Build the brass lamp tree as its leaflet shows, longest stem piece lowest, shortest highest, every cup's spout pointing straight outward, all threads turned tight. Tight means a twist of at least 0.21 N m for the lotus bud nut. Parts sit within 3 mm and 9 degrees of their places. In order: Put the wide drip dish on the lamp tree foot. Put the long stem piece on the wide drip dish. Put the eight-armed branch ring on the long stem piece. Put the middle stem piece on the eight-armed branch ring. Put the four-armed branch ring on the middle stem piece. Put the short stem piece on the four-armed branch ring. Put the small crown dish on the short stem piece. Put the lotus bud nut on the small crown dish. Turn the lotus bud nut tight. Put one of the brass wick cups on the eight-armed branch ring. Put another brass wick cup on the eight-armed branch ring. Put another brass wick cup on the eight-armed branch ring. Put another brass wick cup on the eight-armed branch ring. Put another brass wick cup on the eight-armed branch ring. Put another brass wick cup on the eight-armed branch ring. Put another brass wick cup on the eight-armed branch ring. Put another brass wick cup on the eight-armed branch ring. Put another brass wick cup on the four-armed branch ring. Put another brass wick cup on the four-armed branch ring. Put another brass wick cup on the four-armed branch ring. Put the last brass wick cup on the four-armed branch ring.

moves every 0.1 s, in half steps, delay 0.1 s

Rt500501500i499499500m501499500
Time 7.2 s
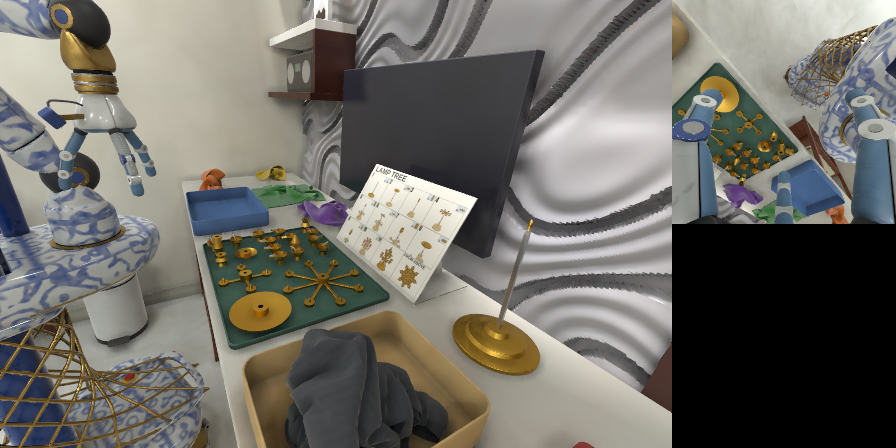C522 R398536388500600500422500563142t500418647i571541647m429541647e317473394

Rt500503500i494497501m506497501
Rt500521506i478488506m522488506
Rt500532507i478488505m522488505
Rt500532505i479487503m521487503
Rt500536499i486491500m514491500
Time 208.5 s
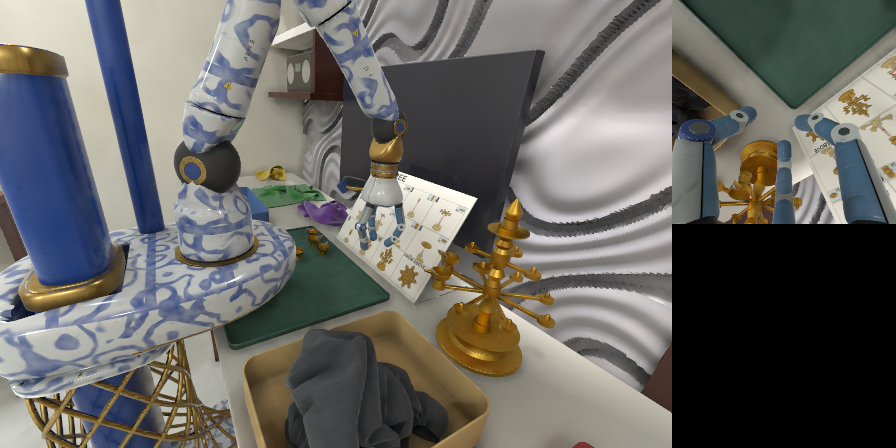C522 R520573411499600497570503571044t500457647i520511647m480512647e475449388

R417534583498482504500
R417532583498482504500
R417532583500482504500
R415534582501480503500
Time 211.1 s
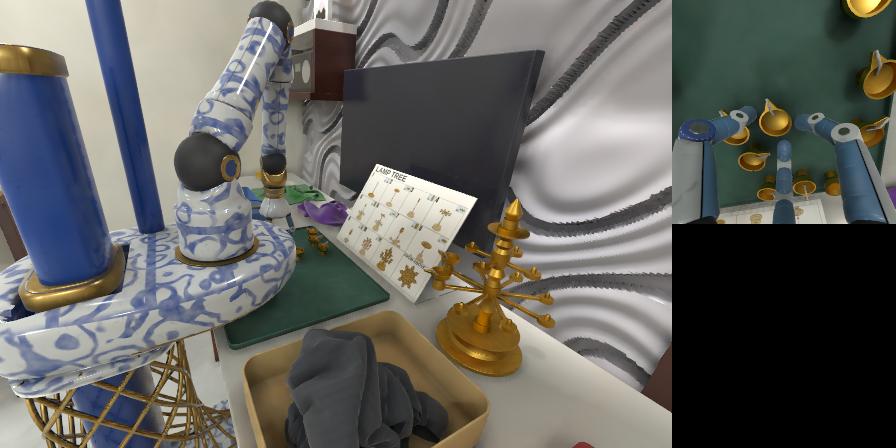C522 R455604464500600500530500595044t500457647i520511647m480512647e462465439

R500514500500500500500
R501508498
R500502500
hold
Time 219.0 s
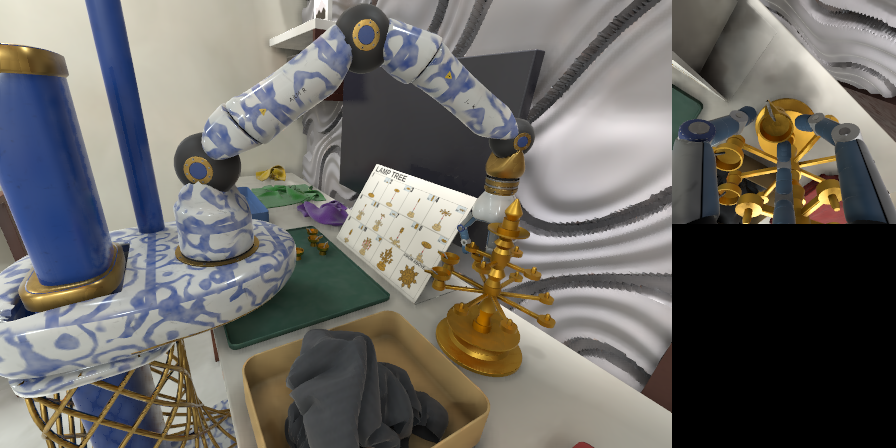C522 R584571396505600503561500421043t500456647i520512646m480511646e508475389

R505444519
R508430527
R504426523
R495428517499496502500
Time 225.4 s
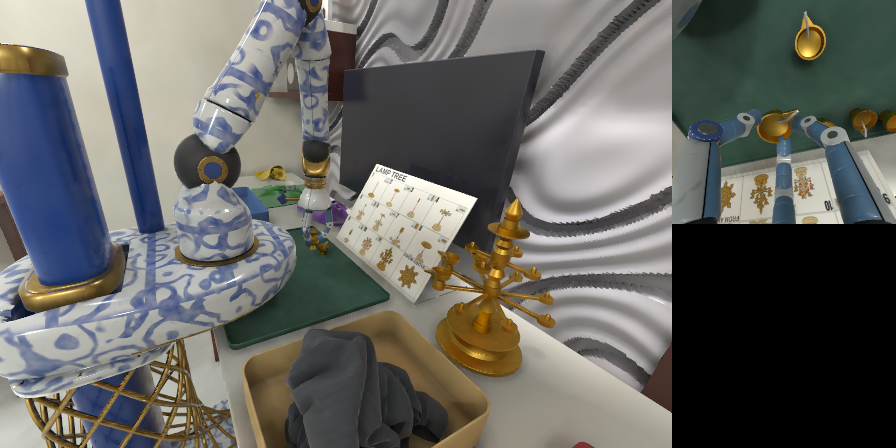C522 R490588441498600494527506596029t500464647i514508649m486508648e480455406

R574464409493466501500
R572466408496464500500
R569466405498464499500
R569466401500464500500
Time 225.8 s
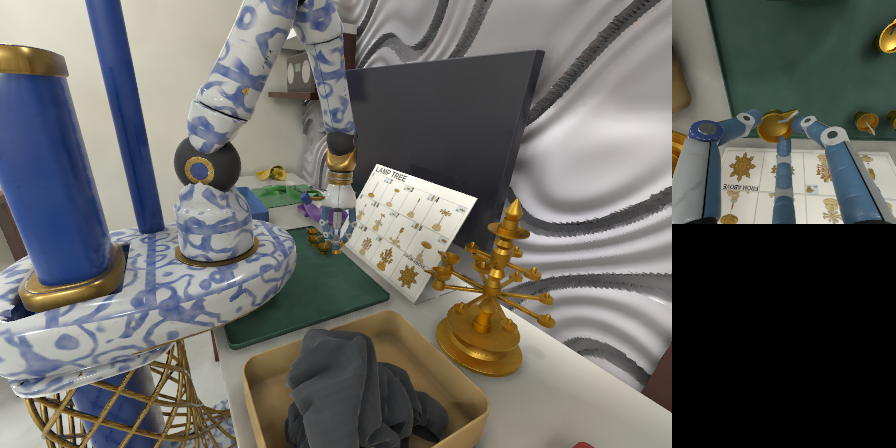C522 R506580421500600491500509600029t500464647i514508649m486508648e477451390

R567468400501462498500
R565468399503462499500
R565468399504462500500
R565470399504462500500
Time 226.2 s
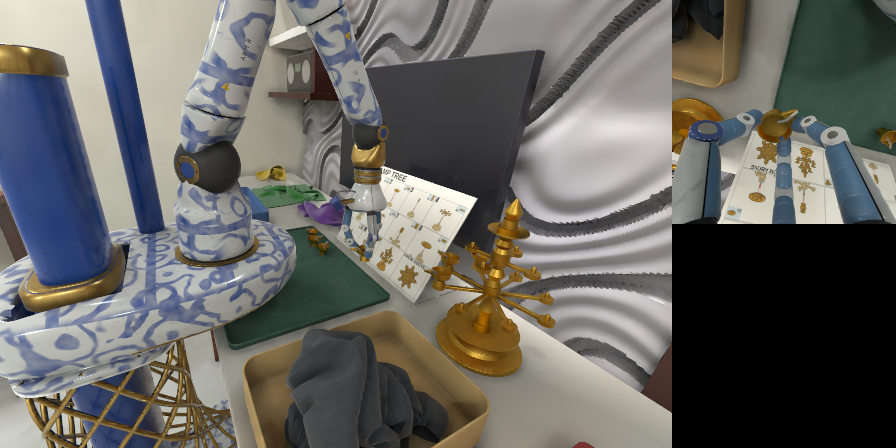C522 R521573399501600495472506596029t500464647i514508649m486508648e473449378

R567470400502462501500
R569472401502460501500
R572478402504460502500
R575484405504462502500
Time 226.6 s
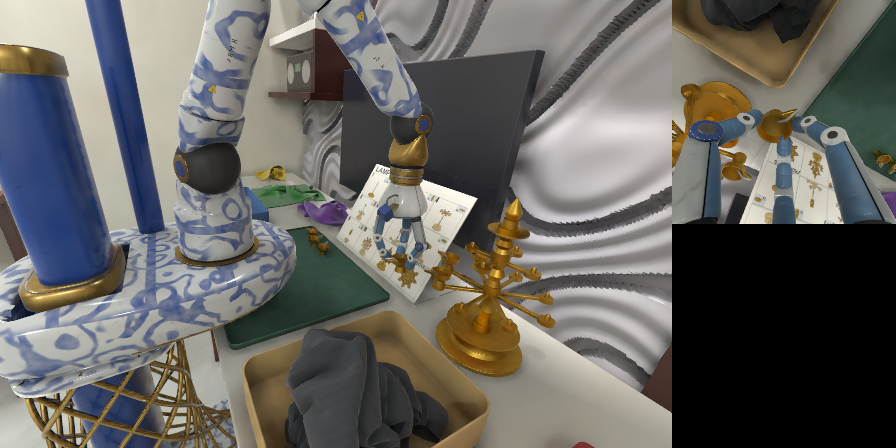C522 R536567378501600499445501583029t500464647i514508649m486508648e475452365

R579494418502464501500
R574504435502466501500e544548440
R557506456500474500500
R539506473500484500500
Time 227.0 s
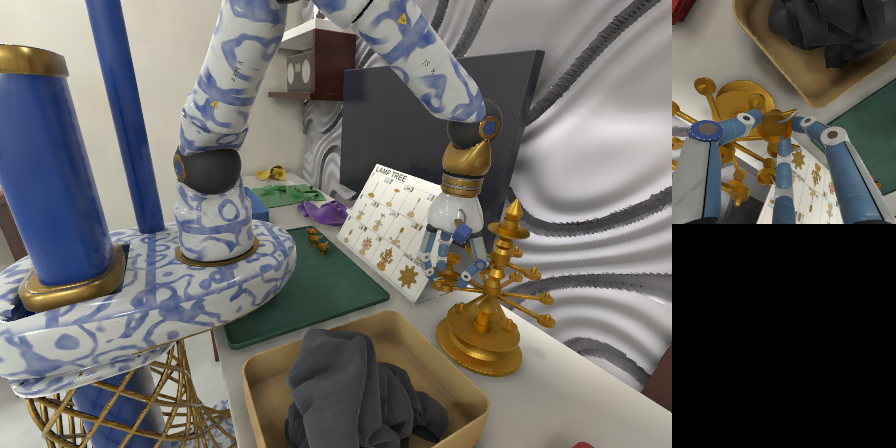C522 R551567363499600501426498567029t500464647i514508649m486508648e483461352

R520504489
hold
hold
hold
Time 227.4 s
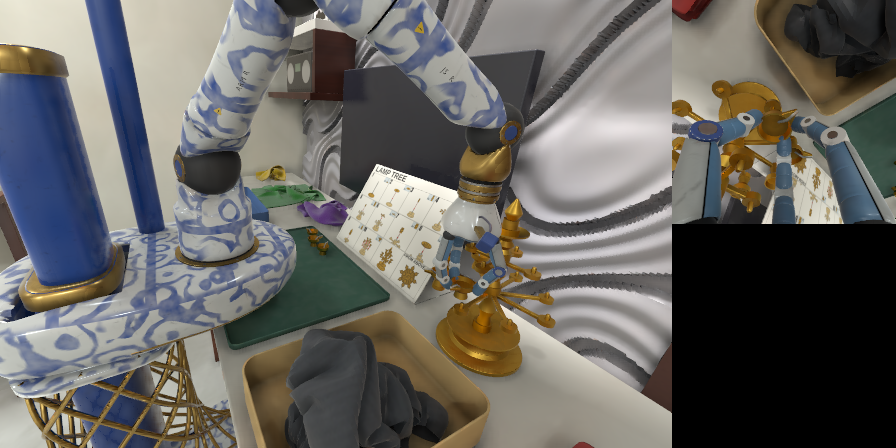C522 R554567361499600501424498565029t500464647i514508649m486508648e485463351

hold
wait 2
R503500499499498502500
R507502499500496504500
R509508499500494506500
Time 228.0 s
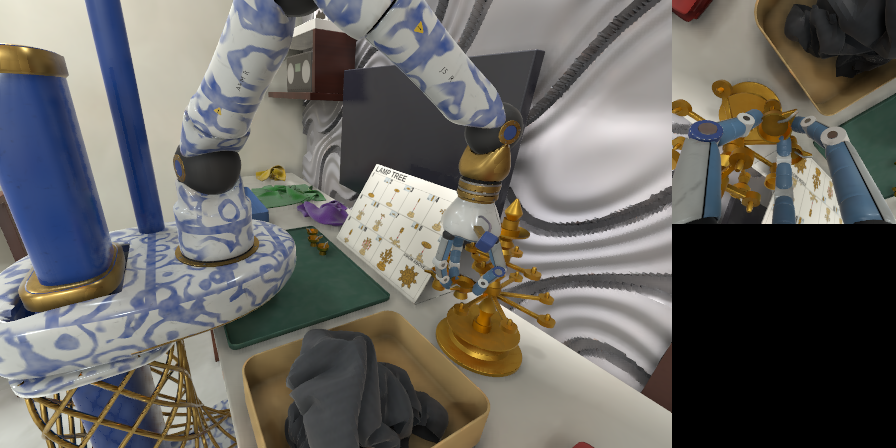C522 R554567361498600501424498564029t500464647i514508649m486508648e486464351

R507512499500492506500
R505514498498494504500
R503514499499498502500
R500514500
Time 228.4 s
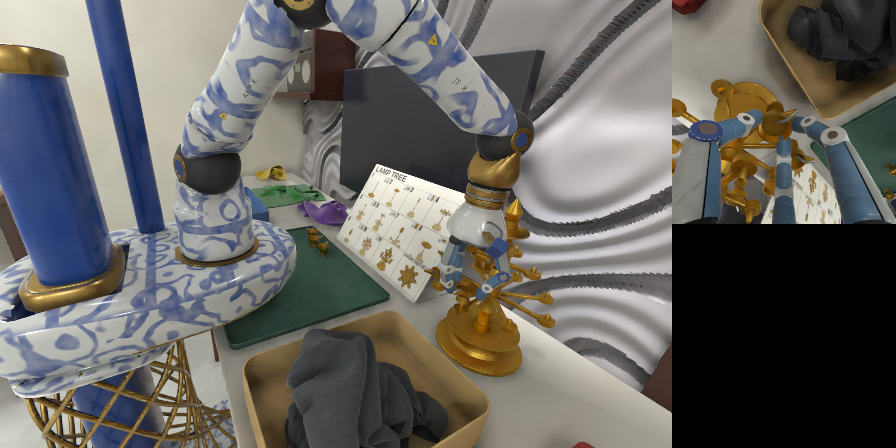C522 R556570361494600500421495561029t500464647i514508649m486508648e490467350

R500514500
R500510500
R500506500
hold
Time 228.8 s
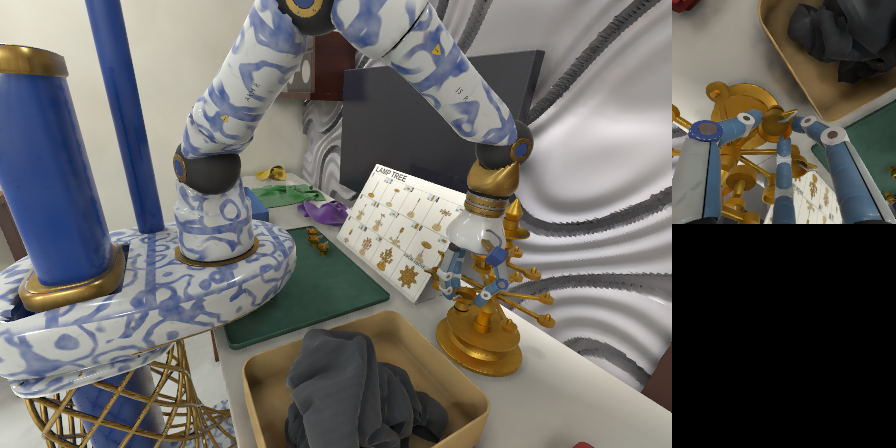C522 R556573361494600500421495561029t500464647i514508649m486508648e491468349

hold
hold
Rt500485499i506503500m492505500
Rt500478498i508505500m490506499
Rt500477497i511507500
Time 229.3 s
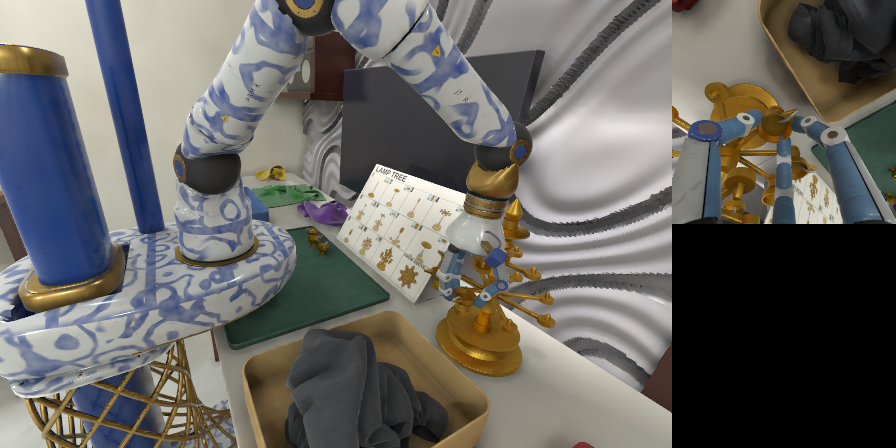C522 R556573361494600500421495561035t500458647i515509649m485509647e491468350

Rt500494499i506504500m495503500
R500500500t500508501i500500499m501500500
Rt500513502i497498499m503498500
Rt500510501i497498498
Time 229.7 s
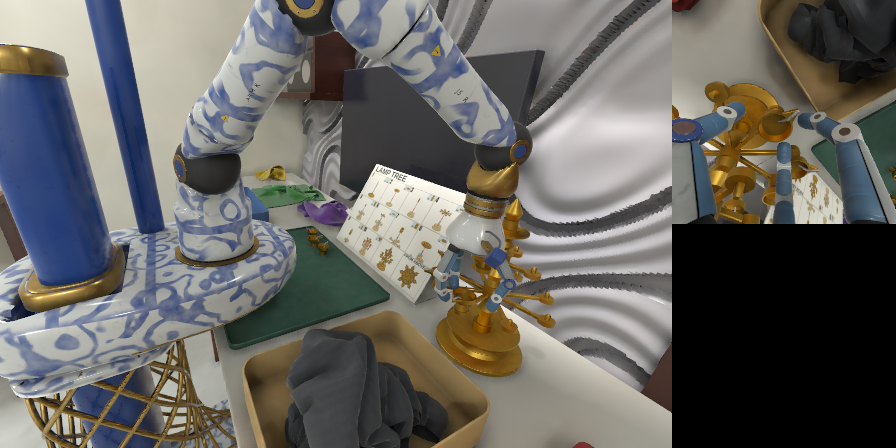C522 R556573361494600500421495561052t500449646i522513648m478513647e491468350

hold
hold
hold
R500480500
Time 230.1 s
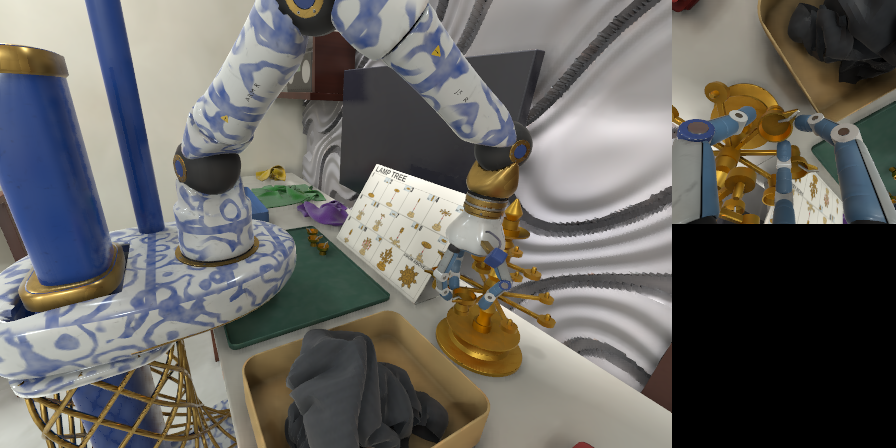C522 R556573361494600500421495561043t500456646i519512647m480511647e491468350

R497460501
R485452509500508500500
R475456520500516500500
R455472542499524497500
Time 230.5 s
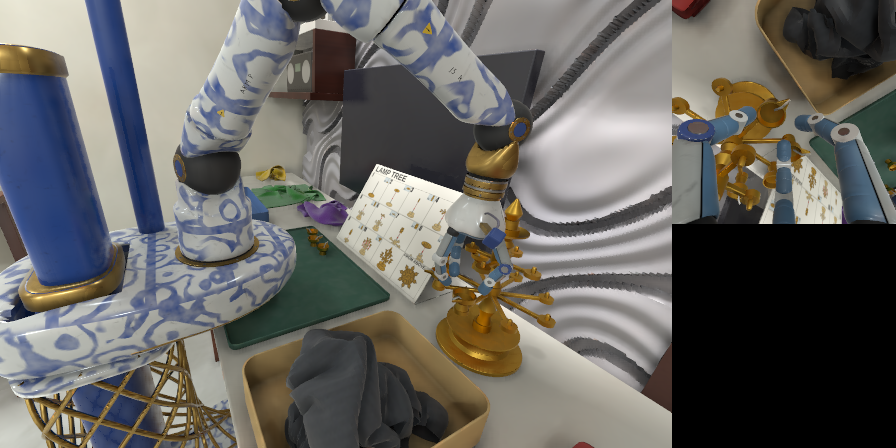C522 R552563364495600500426496567043t500456646i519512647m480511647e485463353

R435492564497532497500
R424510581497538497500
R420522590497540497500
R420528595495540496500
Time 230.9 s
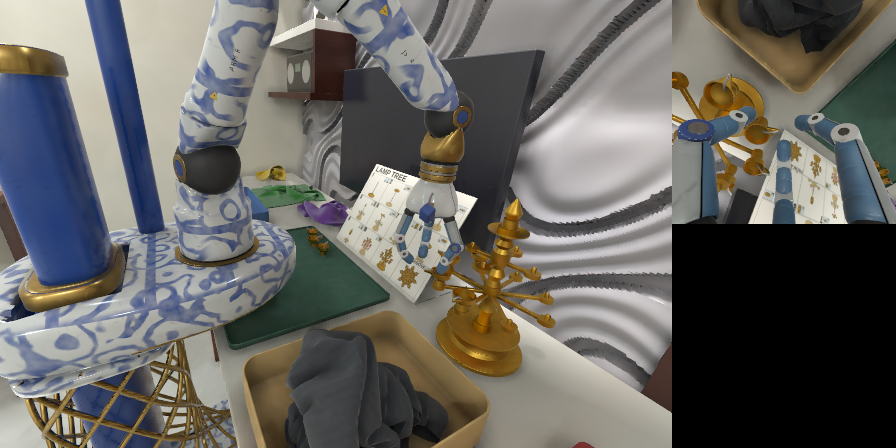C522 R537565379498600498445500584043t500456646i519512647m480511647e476453365

R421532593494540498500
R423534594494538498500
R423536594494538498500
R423536594496538498500
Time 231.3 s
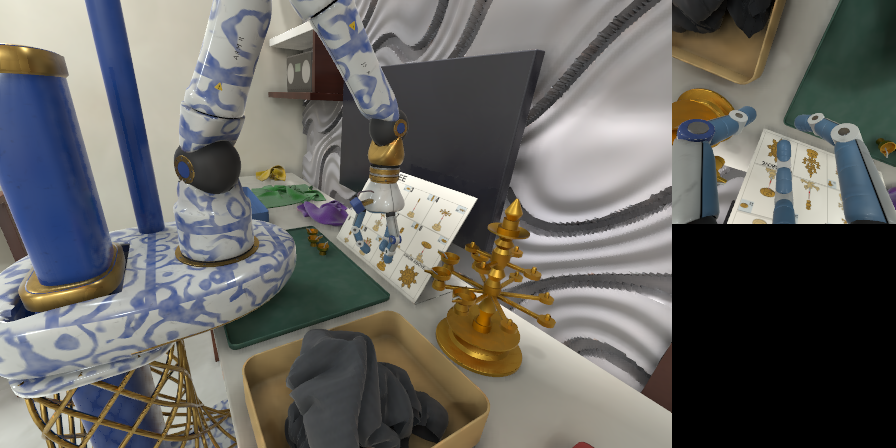C522 R519573400500600493473507596043t500456646i519512647m480511647e473449379

R423536594496538500500
R424536592495540502500e525510551
R423538594494540500500e530516558
R423538594494538500500e530520569
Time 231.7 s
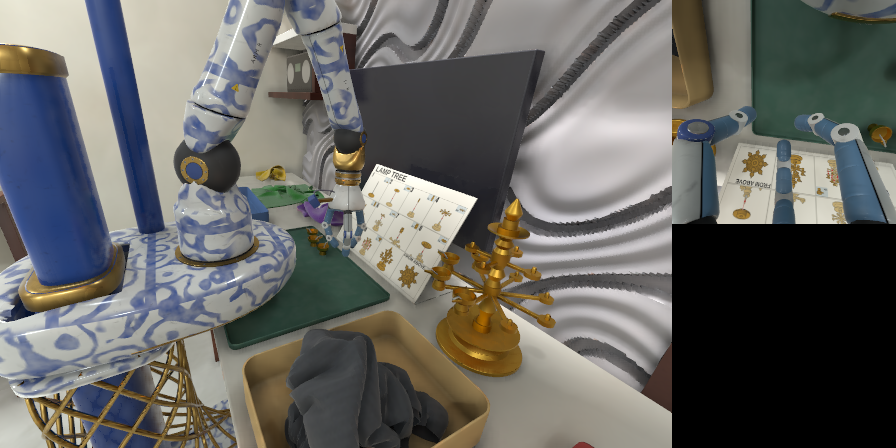C522 R502581420499599488502512599043t500456646i519512647m480511647e477451392

R423536594495536502500e527524576
R422536589497536503500
R420538586499534502500
R413538581504526500500
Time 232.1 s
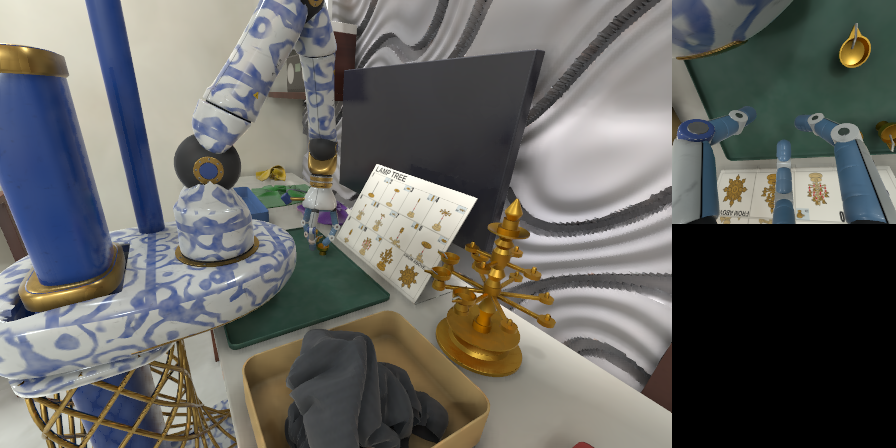C522 R484589439495599485528516595043t500456646i519512647m480511647e481456410

R411538570510518497500
R419532549515506495500
R430526530517496494500
R446518517517492496500
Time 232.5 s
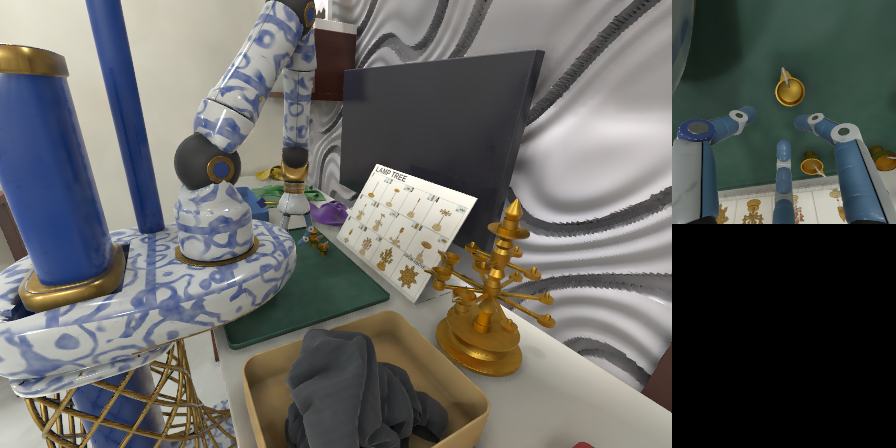C522 R466597451499600494534506594043t500456646i519512647m480511647e472459425

R462510508512492498500
R481504503507496499500
hold
hold
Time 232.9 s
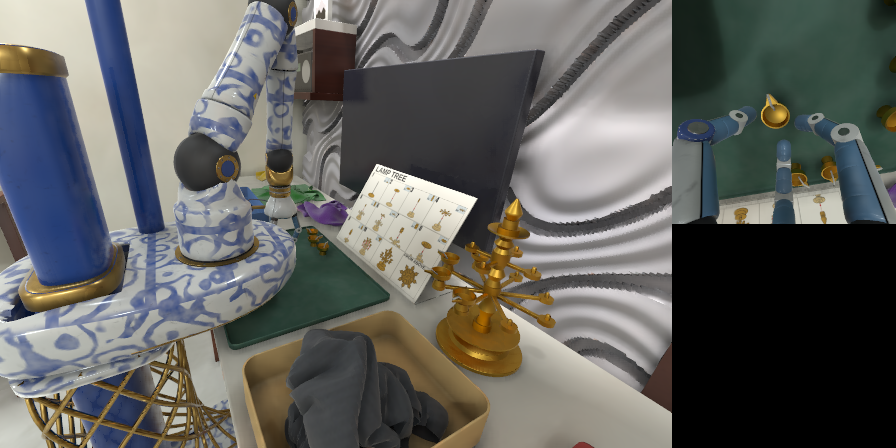C522 R461598452500600500531500595043t500456646i519512647m480511647e465458428

hold
hold
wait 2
R501506498
R501514498
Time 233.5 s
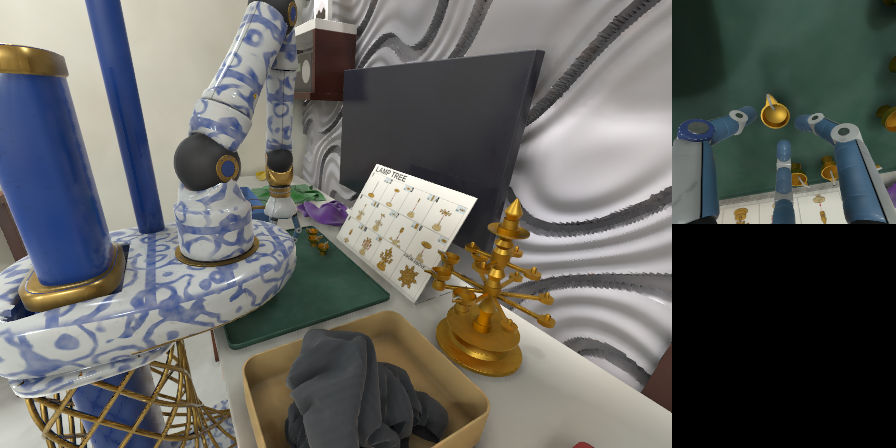C522 R461599452500600500531500595043t500456646i519512647m480511647e465458429

R501522498
R503526499500498500500
R500526500
R500522500
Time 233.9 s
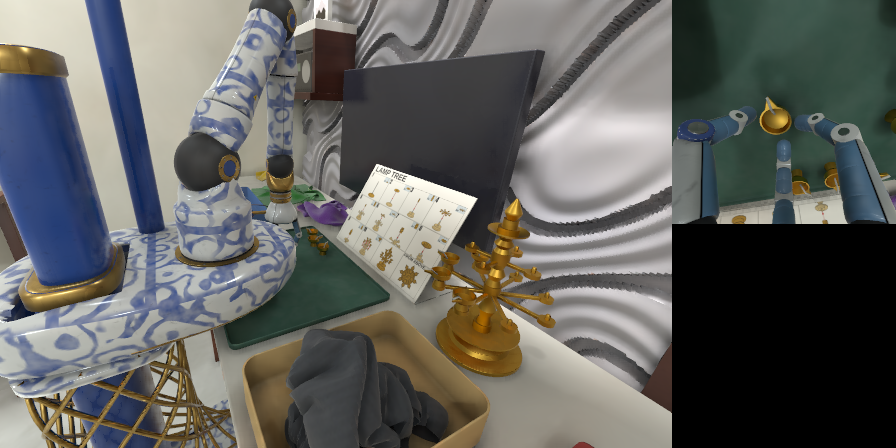C522 R462604452500600500530500595043t500456646i519512647m480511647e464462435

R500514500
R500508500
hold
hold
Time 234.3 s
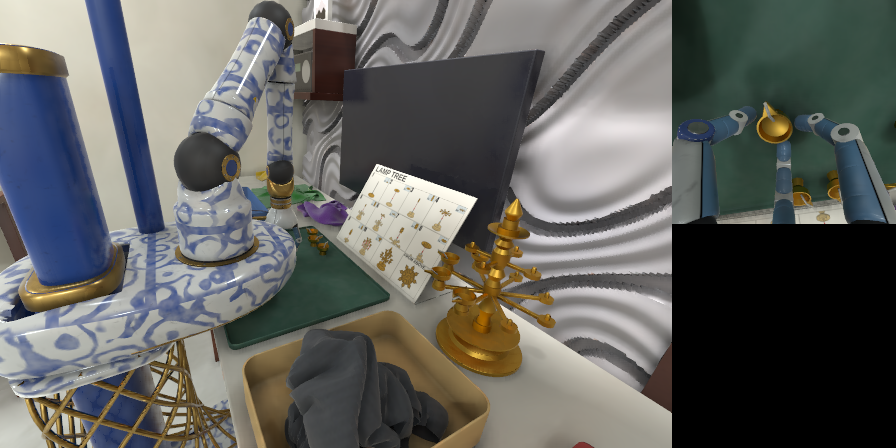C522 R462607452500600500530500595043t500456646i519512647m480511647e463464438

hold
Rt500510500i492495500m508496500
hold
hold
Rt500507499i494496499m506496498
